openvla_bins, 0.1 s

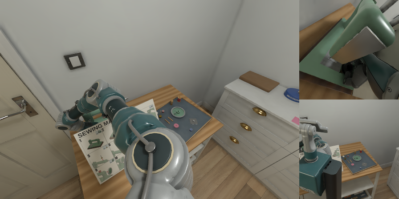R -338 223 796, -2 78 63, 88 -29 38, 17, tips 17 25 106, 17 68 107, 6 45 63, -10 43 56, -22 41 51. Base. Head -80 43. Camera 751, 0 -73 -68

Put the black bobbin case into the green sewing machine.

128 128 127 128 128 128 4 128 128 128 128 128 128 128 128 128 128 128 128 128 128 128 128 128 128 128 128
